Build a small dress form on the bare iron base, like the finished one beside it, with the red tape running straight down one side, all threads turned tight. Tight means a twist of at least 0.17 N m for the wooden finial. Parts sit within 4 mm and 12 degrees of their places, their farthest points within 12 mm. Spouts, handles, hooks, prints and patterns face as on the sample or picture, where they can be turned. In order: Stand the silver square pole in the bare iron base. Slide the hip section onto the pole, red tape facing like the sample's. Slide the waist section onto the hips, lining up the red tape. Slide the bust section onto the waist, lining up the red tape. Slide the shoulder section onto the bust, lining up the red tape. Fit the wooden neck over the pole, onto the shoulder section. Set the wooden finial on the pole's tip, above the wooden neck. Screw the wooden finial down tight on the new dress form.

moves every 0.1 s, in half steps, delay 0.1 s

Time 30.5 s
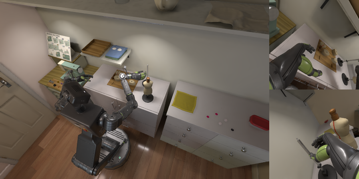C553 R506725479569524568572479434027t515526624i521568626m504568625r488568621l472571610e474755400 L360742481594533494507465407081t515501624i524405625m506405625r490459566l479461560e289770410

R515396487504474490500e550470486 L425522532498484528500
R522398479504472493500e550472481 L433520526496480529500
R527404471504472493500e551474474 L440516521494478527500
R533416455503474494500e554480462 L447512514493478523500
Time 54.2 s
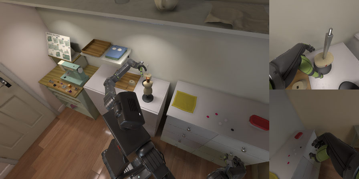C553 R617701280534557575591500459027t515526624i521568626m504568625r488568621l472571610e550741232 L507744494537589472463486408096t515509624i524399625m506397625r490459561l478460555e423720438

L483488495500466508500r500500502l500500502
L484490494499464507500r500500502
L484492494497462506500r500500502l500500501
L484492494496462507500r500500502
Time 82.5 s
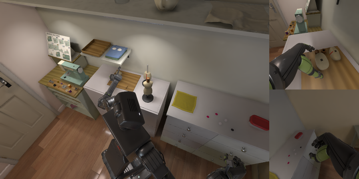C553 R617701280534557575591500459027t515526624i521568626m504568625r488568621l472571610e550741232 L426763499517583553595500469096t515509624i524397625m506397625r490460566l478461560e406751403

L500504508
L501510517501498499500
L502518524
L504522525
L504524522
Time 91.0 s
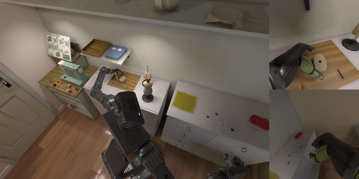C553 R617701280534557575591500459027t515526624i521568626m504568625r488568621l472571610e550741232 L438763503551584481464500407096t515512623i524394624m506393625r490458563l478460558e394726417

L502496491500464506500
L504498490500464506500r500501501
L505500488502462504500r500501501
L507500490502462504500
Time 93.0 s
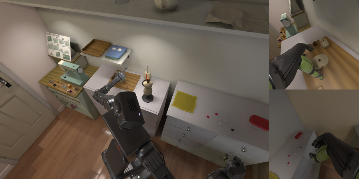C553 R617701280534557575591500459027t515526624i521568626m504568625r488568621l472571610e550741232 L442763496520592533585500447096t515512623i524394624m506393625r490460566l478461559e398734415

L501500499499488501500
L500498500
L499498499
hold
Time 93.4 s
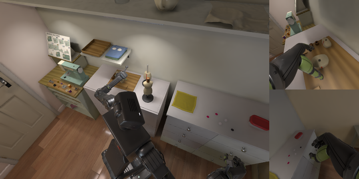C553 R617701280534557575591500459027t515526624i521568626m504568625r488568621l472571610e550741232 L442763496517593533589500454096t515512623i524394624m506393625r490460566l478461559e401734417

Lt500495501i500508501m500506500
L501502501500502500500t500489501m500512500
L500508503500504500500t500492501i500507501m500511500
L499512504500508500500t500495500i500505500m500505500
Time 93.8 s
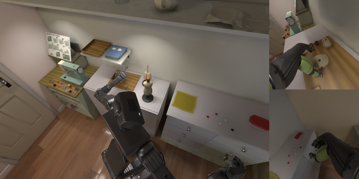C553 R617701280534557575591500459027t515526624i521568626m504568625r488568621l472571610e550741232 L443763496517593533588500453087t515504624i524402625m506402625r490460566l478461559e401734417

L500516506500510500500t500497500
L502518507500508500500t500489501i500506500m500504500r500500498l501500498
L502522507500506500500t500499500i500501500m500501500r499500500l501500500
L503524508500504500500i500499500r500500501e500500500
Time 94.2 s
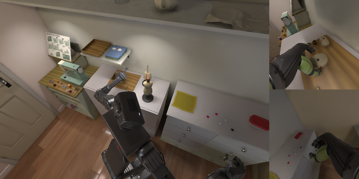C553 R617701280534557575591500459027t515526624i521568626m504568625r488568621l472571610e550741232 L443767498519593532585500448074t515496625i524408625m506407625r490460565l479461559e401735416

L503524508500504500500r500500501l500500501
L505518507
L504516504t500501500
L503508503
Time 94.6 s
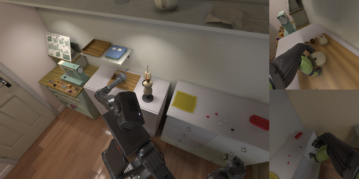C553 R617701280534557575591500459027t515526624i521568626m504568625r488568621l472571610e550741232 L444773500520593531584500446079t515500624i524406625m506406625r490460566l479461559e402736416

L500502500
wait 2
Lt500496500i500505500m500505500
hold
Lt500496500i500505500m500505500
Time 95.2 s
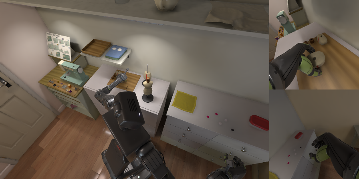C553 R617701280534557575591500459027t515526624i521568626m504568625r488568621l472571610e550741232 L444773500520593531584500446075t515498624i524409625m506409625r490460566l479461559e402736416

Lt500496500i500505500m500505500
Lt500496500i500505500m500505500
Lt500496500i500505500m500505500
Lt500496500i500505500m500505500
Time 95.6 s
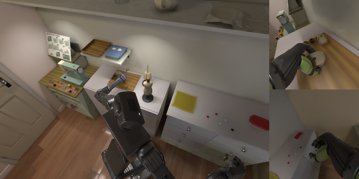C553 R617701280534557575591500459027t515526624i521568626m504568625r488568621l472571610e550741232 L444773500520593531584500446064t515494624i524415625m506415625r490460566l479461559e402736416

Lt500496500i500505500m500505500
Lt500496500i500505500m500505500
Lt500501500i500505500m500505500
Lt500495500i500502500m500501500
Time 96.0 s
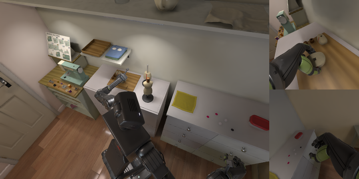C553 R617701280534557575591500459027t515526624i521568626m504568625r488568621l472571610e550741232 L444773500520593531584500446056t515491624i524420626m506420625r490460566l479461559e402736416

Lt501486499i499504499m500504499r500500498l500500498
Lt501476497i499507499m500507498r500500497
Lt501477497i499510499m500509498r500500497l501500497
L500492500t501477496i499513498m500512497r500500497
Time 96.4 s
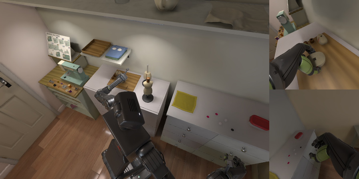C553 R617701280534557575591500459027t515526624i521568626m504568625r488568621l472571610e550741232 L444773500520593531584500446053t515488624i524420625m506420625r490460563l479461557e402736416

L500480500t502478497r500500497l501499498
L506466500500504500500r500500497l501500498
L511454500500510503500t502477497r500500497l500500498
L523442499502516504500e495472517
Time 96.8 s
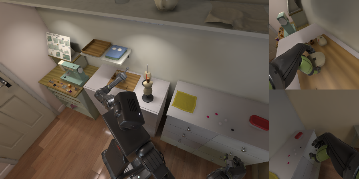C553 R617701280534557575591500459027t515526624i521568626m504568625r488568621l472571610e550741232 L445767500520593531582501443053t515489624i524421625m506421625r490460560l479460554e401734418

L537434501500524506500r500499497l500500498e497466524
L551428501502530507500e503462530
L561426502503534508500e507460534
L568426500503534508500i499512499r499499499l500499499e512452538
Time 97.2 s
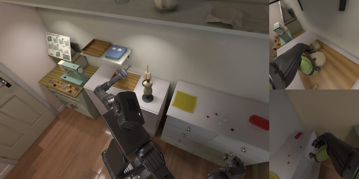C553 R617701280534557575591500459027t515526624i521568626m504568625r488568621l472571610e550741232 L454754500521594528571505430053t515489624i524421625m506421625r490459557l479460553e401728422

L574426500503534508500
L579424499505534507500
L581426501506534505500r500498499l500499499
L579426499506534505500
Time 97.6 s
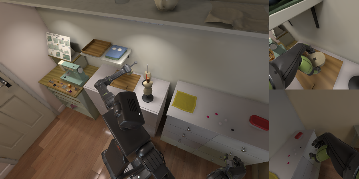C553 R617701280534557575591500459027t515526624i521568626m504568625r488568621l472571610e550741232 L470739500522594526551512415053t515489624i524421626m506421625r490459557l478459552e405717431

L576426500506532505500
L576424500504534504500
L576424500503536503500
L572424498504536501500
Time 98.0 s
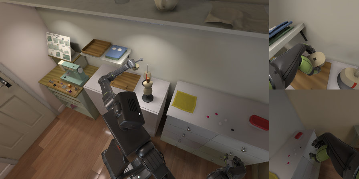C553 R617701280534557575591500459027t515526624i521568626m504568625r488568621l472571610e550741232 L486723500524594523527517405053t515489624i524421626m506421625r490457556l478458551e414711437

L568424497503536500500
L561424499503536500500
L554426498500538500500
L547430497499538499500
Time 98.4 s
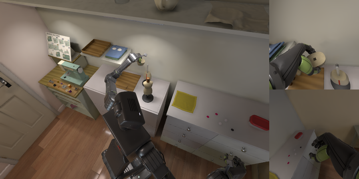C553 R617701280534557575591501459027t515526624i521568626m504568625r488568621l472571610e550741232 L501708500528594518501519402053t515489624i524421626m506421625r490457556l478458551e428711442

L542434498497536497500
L538446497494536497500
L532462494490534499500
L525480493487530496500
